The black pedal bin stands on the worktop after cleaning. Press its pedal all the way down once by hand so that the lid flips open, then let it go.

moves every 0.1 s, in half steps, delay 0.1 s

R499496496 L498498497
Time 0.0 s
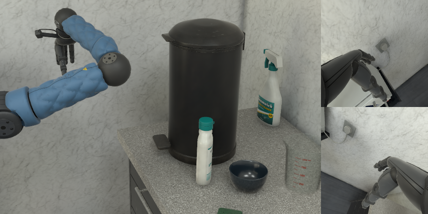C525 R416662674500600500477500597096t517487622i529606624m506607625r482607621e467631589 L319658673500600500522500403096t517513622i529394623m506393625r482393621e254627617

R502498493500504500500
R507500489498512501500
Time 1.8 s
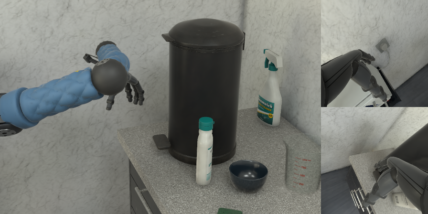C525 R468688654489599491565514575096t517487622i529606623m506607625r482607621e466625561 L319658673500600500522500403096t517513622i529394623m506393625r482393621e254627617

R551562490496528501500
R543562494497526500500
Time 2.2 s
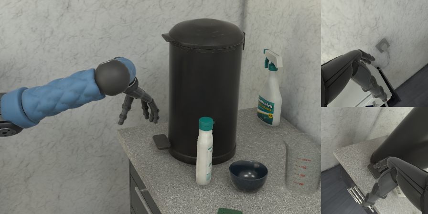C525 R479702653486599491579517559096t517487622i529606623m506607625r482607621e468627565 L319658673500600500523500403096t517513622i529394623m506393625r482393621e254627617

R516532498499512498500
R509520495
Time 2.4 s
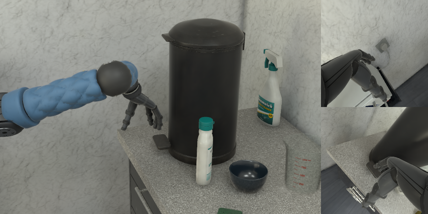C525 R482707653485598490582518555096t517487622i529606623m506607625r482607621e469629568 L319658673500600500522500403096t517513622i529394623m506393625r482393621e254627617

R505510496
hold
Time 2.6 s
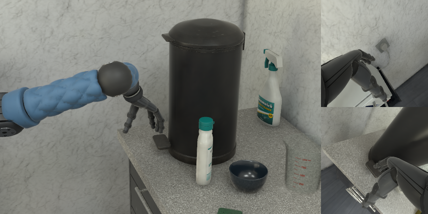C525 R483710652486599491583517553096t517487622i529606623m506607625r482607621e469630569 L319658673500600500522500403096t517513622i529394623m506393625r482393621e254627617

R498498497
hold
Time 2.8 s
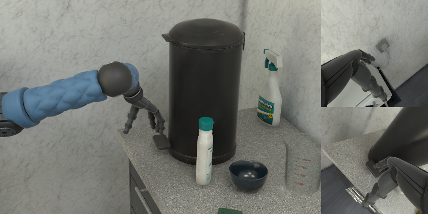C525 R483710653486599491583517553096t517487622i529606623m506607625r482607621e469630569 L319658673500600500523500403096t517513622i529394623m506393625r482393621e254627617

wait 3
R496494495
R496492495
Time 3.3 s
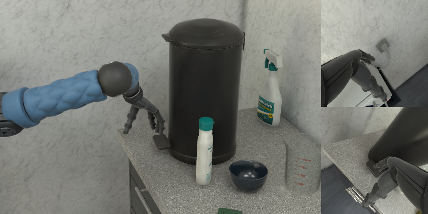C525 R483710652486599491583517553096t517487622i529606623m506607625r482607621e469630569 L319658673500600500523500403096t517513622i529394623m506393625r482393621e254627617

hold
hold
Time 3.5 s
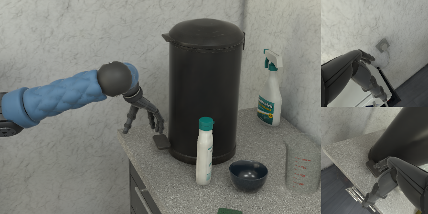C525 R483709652486599491583517553096t517487622i529606623m506607625r482607621e469630569 L319658673500600500523500403096t517513622i529394623m506393625r482393621e254627617

R506504501
R512512503
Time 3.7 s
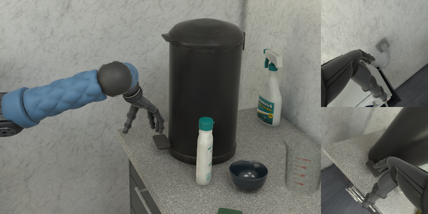C525 R483710652486599491583517553096t517487622i529606623m506607625r482607621e469630569 L319658673500600500522500403096t517513622i529394623m506393625r482393621e254627617

R517520505
R517524505
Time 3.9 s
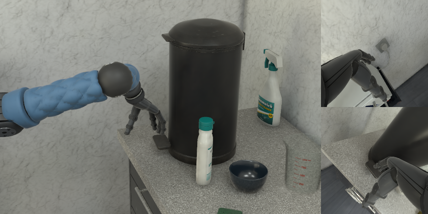C525 R485712653486599490583517553096t517487622i529606623m506607625r482607621e469631570 L319658673500600500522500403096t517513622i529394623m506393625r482393621e254627617

R511526504
R507528502
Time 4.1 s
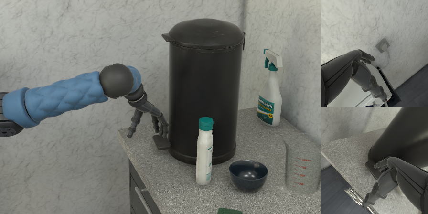C525 R487715654486599490583517553096t517487622i529606623m506607625r482607621e470632571 L319658673500600500522500403096t517513622i529394623m506393625r482393621e254627617

R500528497
R496528495
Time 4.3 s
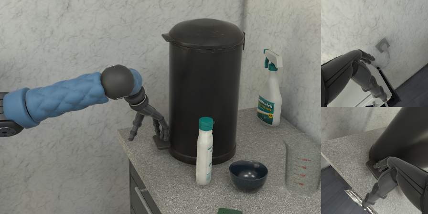C525 R487719654486599490583517553096t517487622i529606623m506607625r482607621e470634573 L319658673500600500522500403096t517513622i529394623m506393625r482393621e254627617

R492526493
R489526493
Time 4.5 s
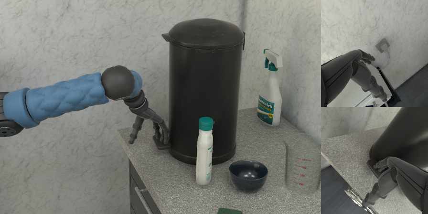C525 R487721654487599491583516553096t517487622i529606623m506606624r482607621e470634574 L319658673500600500522500403096t517513622i529394623m506393625r482393621e254627617

R489534493
R491538495
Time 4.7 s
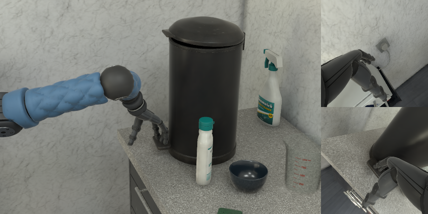C525 R487722654489599492583514553096t517487622i529606623m506608623r482607621e470635574 L319658673500600500523500403096t517513622i529394623m506393625r482393621e254627617

R491540495m500499502
R492540493
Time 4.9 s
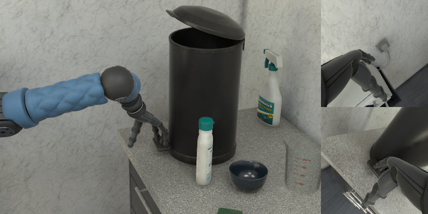C525 R487724654490599493584512553096t517487622i529606623m506608623r482607621e471635575 L319658673500600500523500403096t517513622i529394623m506393625r482393621e254627617

R491540495m500499503
R491538495
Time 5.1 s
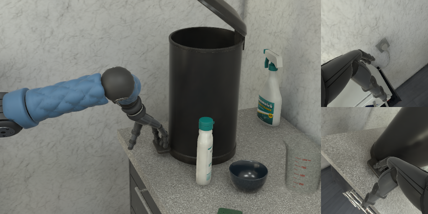C525 R487726654490599493584512553096t517487622i529606623m506608623r482607621e471636575 L319658673500600500523500403096t517513622i529394623m506393625r482393621e254627617

R491534495
R491532495
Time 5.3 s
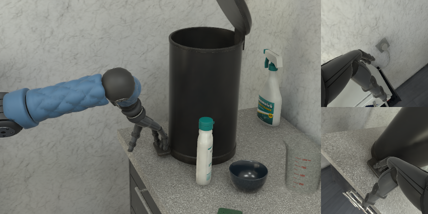C525 R487728654490599493584512553096t517487622i529606623m506609624r482607621e471637576 L319658673500600500522500403096t517513622i529394623m506393625r482393621e254627617

Rm500498502
R489526493494498512500
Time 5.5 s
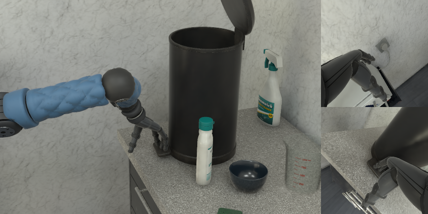C525 R487728654491599493584511553096t517487622i529606623m506608624r482607621e471637577 L319658673500600500523500403096t517513622i529394623m506393625r482393621e254627617

hold
Rm500497503
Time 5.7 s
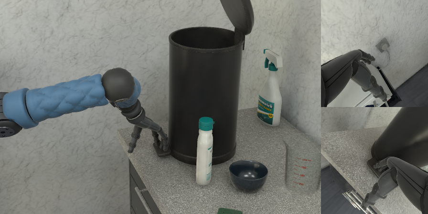C525 R487728654491599493584511553096t517487622i529606623m506608624r482607621e471637577 L319658673500600500522500403096t517513622i529394623m506393625r482393621e254627617

hold
R492518493
R492510493
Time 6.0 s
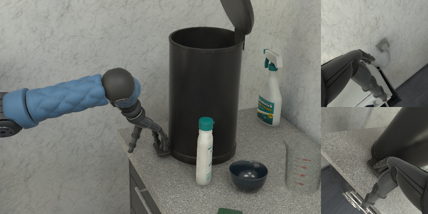C525 R487728654491599493584511553096t517487622i529606623m506608625r482607621e471637577 L319658673500600500523500403096t517513622i529394623m506393625r482393621e254627617

R493498495
R493484495
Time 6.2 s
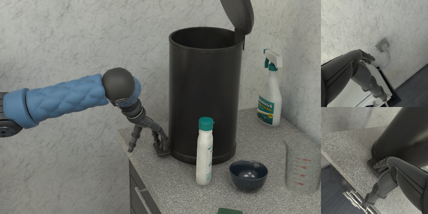C525 R487728654490599492584513553096t517487622i529606623m506608626r482607621e471637576 L319658673500600499523500403096t517513622i529394623m506393625r482393621e254627617

R498470497m500496501
R502456499m500498500
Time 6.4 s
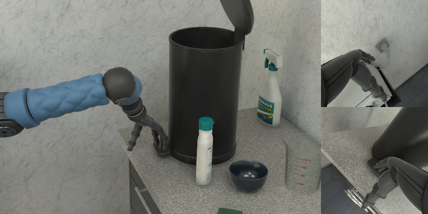C525 R486726654487599491583516553096t517487622i529606623m506606627r482607621e471636576 L320658673500600499522499403096t517513622i529394623m506393625r482393621e254627617

R503450498m500499499
R504448499
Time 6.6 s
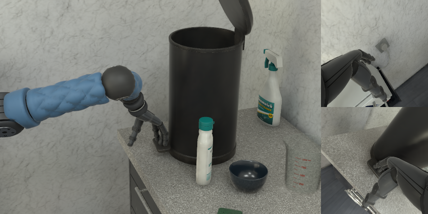C525 R487721654486599491583517553096t517487622i529606623m506605627r482607621e470635574 L319658673500600500522500403096t517513622i529394623m506393625r482393621e254627617

R499442496m500502498
R488436492
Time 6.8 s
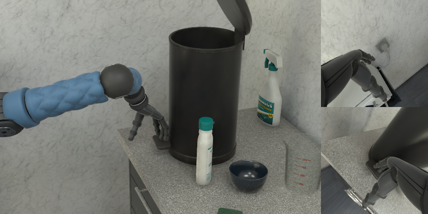C525 R487716654486599491583517553096t517487622i529606623m506604626r482607621e470633573 L319658673500600500523500403096t517513622i529394623m506393625r482393621e254627617

R478432485
R467432478m500501500e491480469
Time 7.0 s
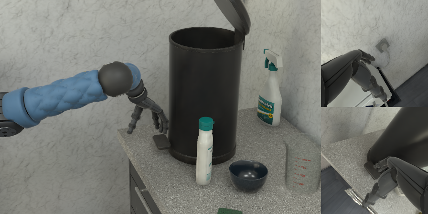C525 R486709653486598491583517553096t517487622i529606623m506606625r482607621e469630570 L319658673500600499522500403096t517513622i529394623m506393625r482393621e254627617

R456438471
R451446467
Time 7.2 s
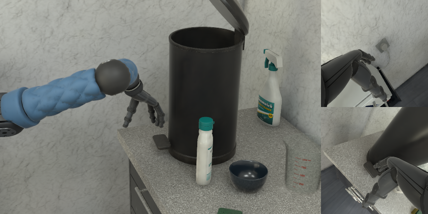C525 R482702651486599491583517553096t517487622i529606623m506607625r482607621e468628567 L319658673500600499523499403096t517513622i529394623m506393625r482393621e254627617

R454458468
R459468471
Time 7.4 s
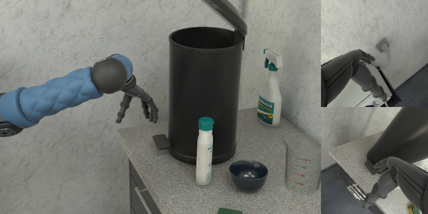C525 R477696647486599491583517553096t517487622i529606623m506607625r482607621e466625562 L319658673500600499523500403096t517513622i529394623m506393625r482393621e254627617

R468478479
R479486486
